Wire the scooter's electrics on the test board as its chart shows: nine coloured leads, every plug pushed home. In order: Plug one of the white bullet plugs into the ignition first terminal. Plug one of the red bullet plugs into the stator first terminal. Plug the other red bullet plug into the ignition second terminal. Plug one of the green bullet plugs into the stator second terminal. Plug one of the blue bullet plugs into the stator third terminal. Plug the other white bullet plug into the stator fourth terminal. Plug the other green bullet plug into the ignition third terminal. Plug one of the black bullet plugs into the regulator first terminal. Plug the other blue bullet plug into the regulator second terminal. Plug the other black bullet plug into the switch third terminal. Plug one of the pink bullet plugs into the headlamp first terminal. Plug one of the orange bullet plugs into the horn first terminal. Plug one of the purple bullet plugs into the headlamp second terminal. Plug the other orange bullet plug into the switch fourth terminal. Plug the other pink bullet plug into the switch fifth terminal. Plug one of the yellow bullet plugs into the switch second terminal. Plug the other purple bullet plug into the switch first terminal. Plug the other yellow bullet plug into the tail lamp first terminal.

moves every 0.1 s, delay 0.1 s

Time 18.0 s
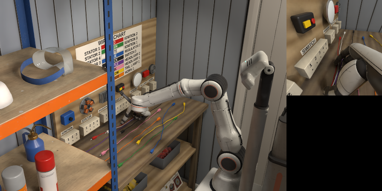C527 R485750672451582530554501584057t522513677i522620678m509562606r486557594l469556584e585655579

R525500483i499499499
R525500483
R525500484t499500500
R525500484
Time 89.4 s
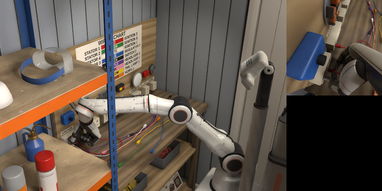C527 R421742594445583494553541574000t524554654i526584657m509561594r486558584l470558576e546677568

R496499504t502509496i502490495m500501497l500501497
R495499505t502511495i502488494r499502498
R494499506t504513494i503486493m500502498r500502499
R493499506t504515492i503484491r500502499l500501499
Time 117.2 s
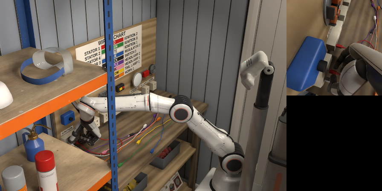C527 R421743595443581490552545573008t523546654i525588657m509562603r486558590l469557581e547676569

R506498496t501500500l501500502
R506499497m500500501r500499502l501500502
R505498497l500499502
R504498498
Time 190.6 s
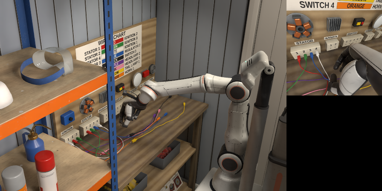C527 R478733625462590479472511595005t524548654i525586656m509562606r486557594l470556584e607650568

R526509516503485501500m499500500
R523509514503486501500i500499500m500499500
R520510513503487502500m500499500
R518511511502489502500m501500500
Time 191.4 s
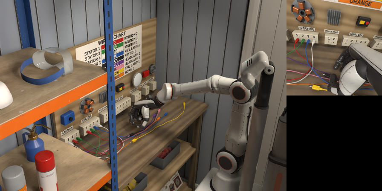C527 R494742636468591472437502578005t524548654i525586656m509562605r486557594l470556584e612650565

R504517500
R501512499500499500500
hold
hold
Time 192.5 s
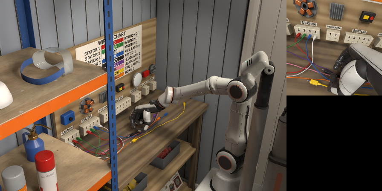C527 R496748636469591471434501575005t524548654i525586656m509562605r486557594l470556584e610650567

R500499500
hold
R499500500500499500500
R495500498500497500500
R491501496500495501500
R490504495501494501500
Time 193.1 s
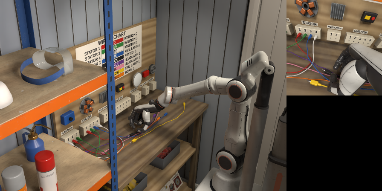C527 R494748636469591471432501574005t524548654i525586656m509562605r486557594l470556584e609650568

R491506496501494501500
R494508498500495500500
R497509499
R499508499500499501500
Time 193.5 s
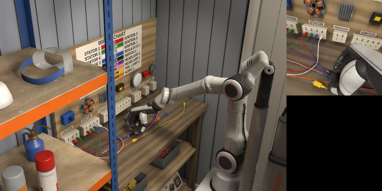C527 R491751634472591469426500567005t524548654i525586656m509562605r486557594l470556584e605650571

R501506499
R501504500
R501502500
hold
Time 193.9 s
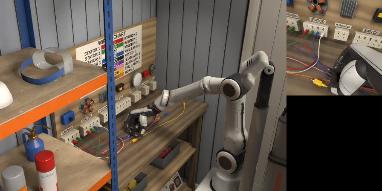C527 R490754634472591469425500567005t524548654i525586656m509562605r486557594l470556584e604650572

R501500500
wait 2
Rt500504500i500496500
Ri500495500
Rt500504500
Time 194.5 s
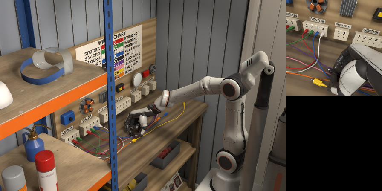C527 R490754634471591469425500567004t524548654i525585657m509562605r486557594l470556584e604650572

Rt500503500i501495500
Rt500501499i500497498
Rt501505498i501493497m500500496r500500496l501500497
Rt501509496i502490495l501501496
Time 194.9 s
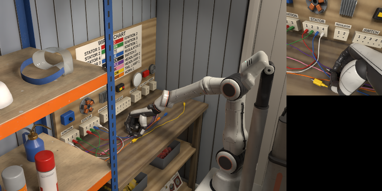C527 R490754634471591469425499567000t524551655i526581657m509562605r486557594l470556584e604650572

Rm500500495r500500496
Rt501509496m500500495r500500496l501501496
Rt501509496i501491495r500500496
Rm500500496r500501496l500501497
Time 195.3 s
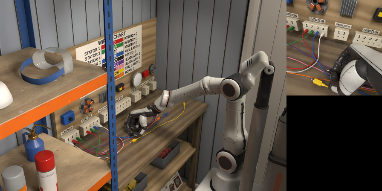C527 R490754634471591469425500567000t524552654i526580656m509562600r486557589l470557580e604650572

Rm500500496r500501496l500501497
hold
R500498500t502513494i502487493m500500496r499501496l500501497
R500495500t503518491i504483490m500501496l500501497
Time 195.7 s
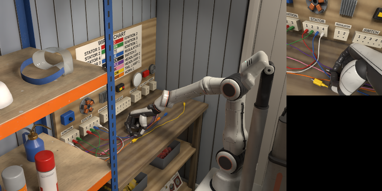C527 R490754634471591469425500567000t524552654i526580656m509562594r486558584l470558576e604650572

R501492500t503519491i504482490r499501497
R501491500i502482489m500501497r500502498
R501491500m500501498
R500490500
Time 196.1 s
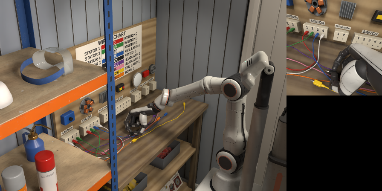C527 R490752634471591469426499567000t521553654i525580657m509563590r486559580l469559573e605650571

R500492500
hold
hold
R501499500
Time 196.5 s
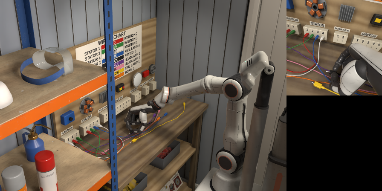C527 R490749634471591469425499567000t522553654i526580657m509564589r486560580l469559573e606650571

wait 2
R500489500500501500500
R499480501499503499500t505520489i504480487r499501499
R497478501499507499500
R496485501499511498500
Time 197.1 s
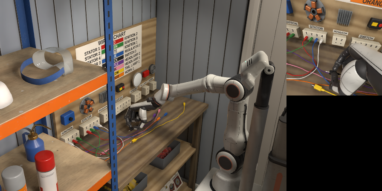C527 R490743634471590469428501569000t522553654i527580657m509564589r486561580l469559573e607650569

R494487502499514498500t505520489
R494490503498516499500
R493492504498517499500
R493494503499516498500
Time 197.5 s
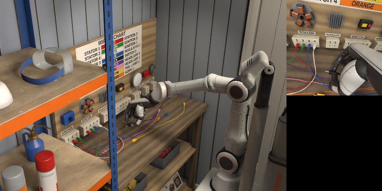C527 R487739635466590473445504583000t523553654i528580658m509564589r485561580l469559573e609650567

R492495503499517498500
R491496504498518499500
R490497504497520499500
R489498504497522499500
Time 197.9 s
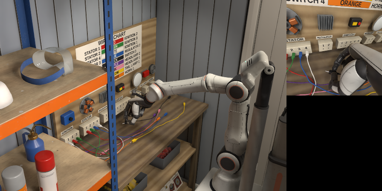C527 R483736637462590480469508595000t523553654i528580658m509564589r485561580l469559573e608650568

R488499505497524499500
R487499506497525499500
R486500506497525500500
R485501506497525500500
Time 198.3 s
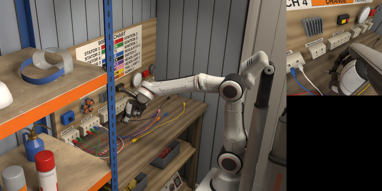C527 R477736640456589490505513599000t523553654i528580658m509564589r485561580l469559573e601651571

R484503507497525500500
R484505507497524501500
R484508508497521501500
R484509508497518501500
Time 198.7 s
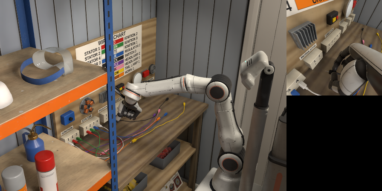C527 R470737643454589502540518590000t523553654i528580658m509564589r485561580l469559573e588653575

R484511509498511501500
R486511509
R492507506500501500500
R498501502
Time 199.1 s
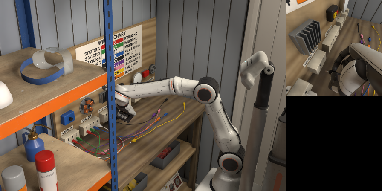C527 R463742648454589507552521583000t523553654i528580658m509564589r485561580l469559573e575658579

R501499500
hold
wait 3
R502499500
hold
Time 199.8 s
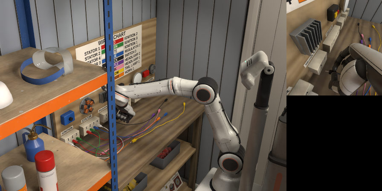C527 R463742648454589507552521583000t523553654i528580658m509564589r485561580l469559573e574659579

hold
hold
hold
R499498501500504500500
R497498502499509499500
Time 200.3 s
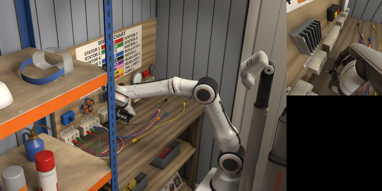C527 R463742648454589507553521582000t523553654i528580658m509564589r485561580l469559573e575659579

R496499502498509498500
R496499503499506499500
R496499503500504499500
R497499503
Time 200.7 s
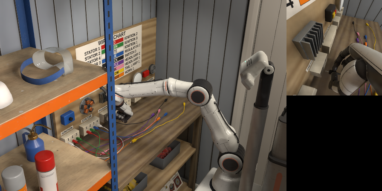C527 R461742649457590511562521576000t523553654i528580658m509564589r485561580l469559573e569662581

R497499503500501500500
R498499503
R498499502
R498499502
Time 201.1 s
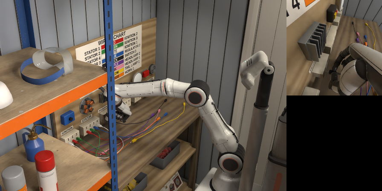C527 R459742650458590512564520574000t523553654i528580658m509564589r485561580l469559573e566663581

R498498502
hold
hold
hold
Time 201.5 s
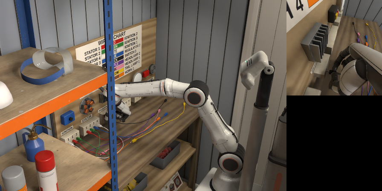C527 R458742651458590512564520574000t523553654i528580657m509564589r485561580l469559573e565664582

R499499501
R497499502
R496499503
R495499504
R494499504t506520489
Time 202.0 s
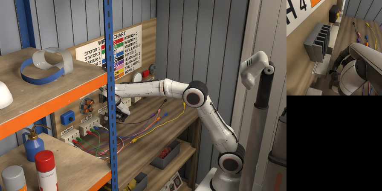C527 R458742651458590512564520574000t522554654i528580657m509564589r485561580l469559573e564665582

R494500504
R494500504
R494500504
R495501504
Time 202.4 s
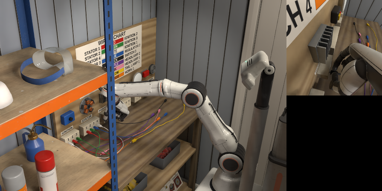C527 R456742652457590512564520574000t521554654i528580657m509564589r485561580l469559573e563666583

hold
hold
R496501503
R494501504t508520490i502479487
hold
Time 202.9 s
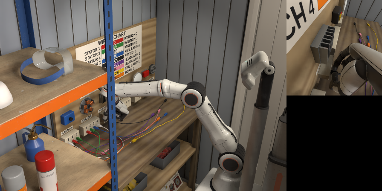C527 R455742653457590512564520574000t521554654i528580657m509564589r485561580l469559573e562666583

Rt506520490
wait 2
R498502502
R500501501
R501501500
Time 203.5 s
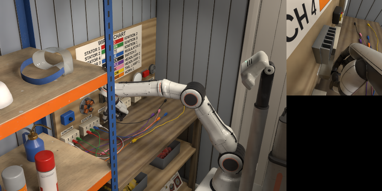C527 R455742653457590512564520574000t520554654i527580658m509564589r485561580l469559573e562667584

R502501499
hold
R502501499
hold
hold
R501499500500500500500
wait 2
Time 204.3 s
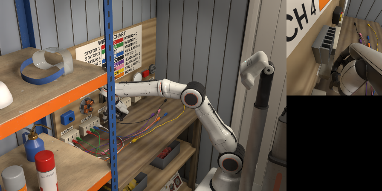C527 R455742653457590512564520574000t521554654i527580658m509564589r485561580l469559573e562666583

hold
Rt504512494i502487492
Rt500502499i500498499
Rt500499500i500501500
Rt500498500i500502500
Rt500497500i500503500
Rt500497500i500503500
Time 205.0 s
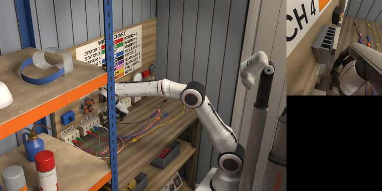C527 R455742653457590512564520575000t521552654i527581658m509564589r485561580l469559573e562666583

Rt501493500i499507499m500499505r501499502l499499502
Rt502495500i498505499m500498510r501495505l500496504
Rt503497500m500497511r501497509l500497507
Rm500499510r500499505l501499504
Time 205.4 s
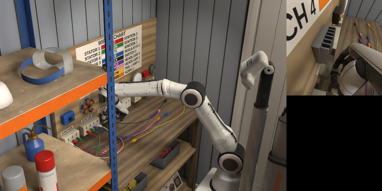C527 R455742653457590512564520575007t522546654i526588657m509562596r486557583l468556576e562666583

Rm500500506r500500503l501500503
Rr499500503l501500502
Rm500501502
Rr500500503l501500502
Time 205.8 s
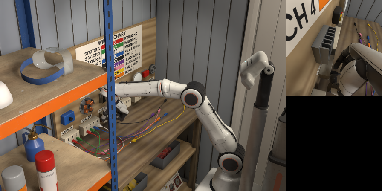C527 R455742653457590512563520575007t524546654i525588657m509562604r486557589l469556580e562666583

Rm500500502r500500503l501500502
R505497499i500499499r500500504l501500504
R514492495t501503499i500496498m500500499r500500501l500500502
R525487494500503500500t501500500i500499499m499500500r500500501l500500502
R535485498501510499500t501503499i501497499m500500498r500500499l500500499
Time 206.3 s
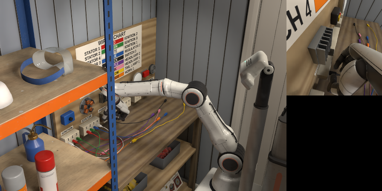C527 R458740652457590512563520575006t524547654i525587656m509562605r486557593l470556584e565664582

R542487505502517497500t501506498i501494498m500500495r500500496l501501496
R546493512503523496500t501507497i501493497
R548498519503526495500t499498502i499502502m500500503r500500502l500500502
R548502524503527495500i499505503m500500503r500500503l500500503
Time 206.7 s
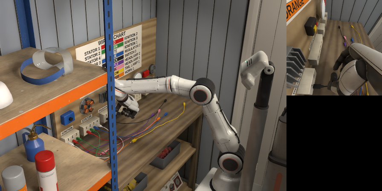C527 R475735655463590524579517559000t525552652i526581654m509562600r486557590l470556581e572660581

R546505526502527495500m500500503
R545507527502527494500m500501502r500500501l500499501
R543509527501526494500t500499500
R540511527501526494500
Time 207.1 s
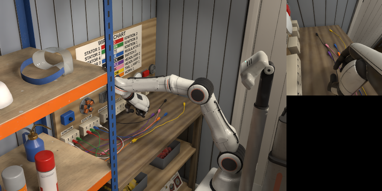C527 R496737666481591538597510524005t524547655i525586657m509562604r486557593l470556584e570662586

R538513526501525494500
R532515523501522495500
R525515520501517496500
R517517516500510497500
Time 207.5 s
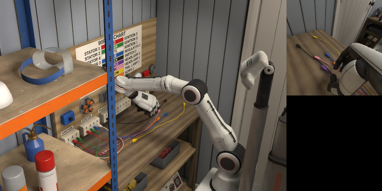C527 R512742677502591542599503490006t524547655i525586657m509562605r486557593l469555585e565668595

R510516511500505498500
R504508504
hold
hold
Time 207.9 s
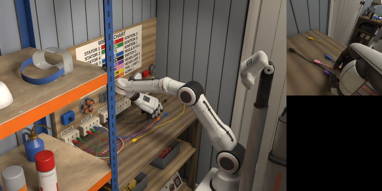C527 R517748683509591541598500480006t524547655i525586657m509562605r486557593l469555585e562673600

hold
R510493501500504500500t500501500
R520487503500509500500
R531490505500513501500
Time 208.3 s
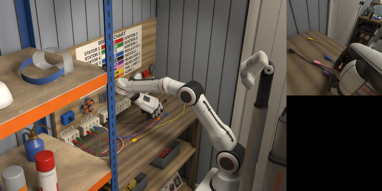C527 R519747682510590541597500477006t524547655i525586657m509562605r486557593l469555585e563672600

R537498505500516500500
R531507507500513500500
R520511507500509500500
R511509504
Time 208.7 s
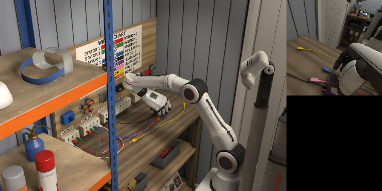C527 R532746685517591539591501459005t524548655i525586657m509562605r486557593l469555585e567671604

hold
hold
hold
R504500503500501500500
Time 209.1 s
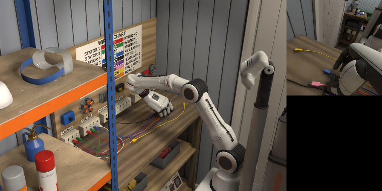C527 R535748686519591538589500455005t524548655i525586657m509562605r486557593l469555585e567671605

R507501507
R508503508499501500500
R507505507499501500500
R505508505500501500500
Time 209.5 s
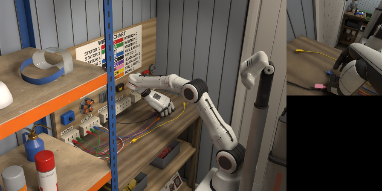C527 R538750689519591537589500454005t524548655i525586657m509562605r486557593l469555585e568672607

R504509503
R503508501
R501506499
R500504499
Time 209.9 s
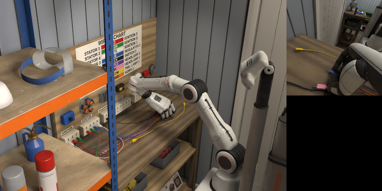C527 R539754690520591537588500453005t524548655i525586657m509562605r486557593l469555585e567673608

R500502499
R501501500
hold
hold
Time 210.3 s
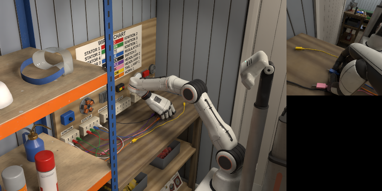C527 R539755690520591537588500453005t524548655i525586657m509562605r486557593l469555585e567674608

hold
Rt500505500i500495500
hold
Ri500494500
Rt500499500i500498500
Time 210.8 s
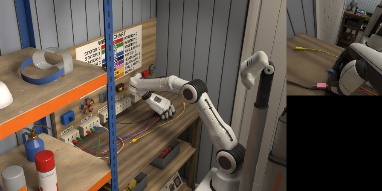C527 R539755690520591537588500453000t524551655i525583657m509562605r486557593l469555585e567674608

Rt501502498i501496498m500500499r500500499l501501499
Rt501507496i502492495m500499495r500500496l501501496
Rt501510495i502490494
Rm500500495r500500496l501501496
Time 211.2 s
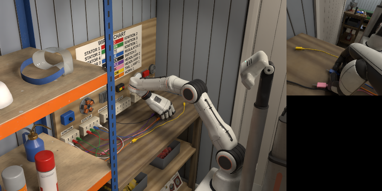C527 R539755690520591537588500453000t525552654i526581656m509562604r486557592l470556583e567674608

Ri501491496m500500495r500500496l501501496
Rr500500496
Rm500500496r500501496l500501497
Rm500500496r500501496l500501497
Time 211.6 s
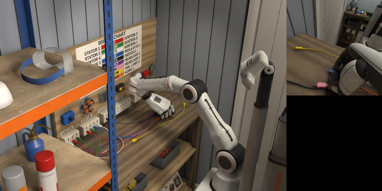C527 R539755690520591537588500453000t524552654i526580656m509562597r486557587l470557578e567674608

hold
R500497493t502514493i503486492m500501496r499501497l500501497
R499492483t503520490i504481489
R496487472m500501497r499502498l500501498
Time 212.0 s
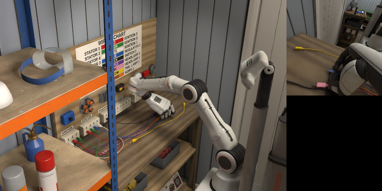C527 R539755689520591537588500453000t524552654i526580656m510562593r486558583l470558575e567673608

R493483463m500501498r500502498
R489480457500497500500t503520489i504480488
R485477453501492502500r500502498l500500499
R481476451501487503500
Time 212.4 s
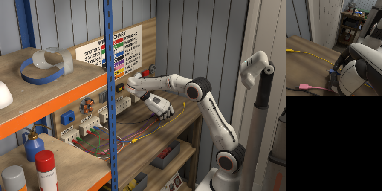C527 R535748675518591538589501455000t524553654i526580657m510564590r486560580l469559573e571666598

R477476453500483504500
R472478456500481505500
R468480459500479506500
R465482462500477507500
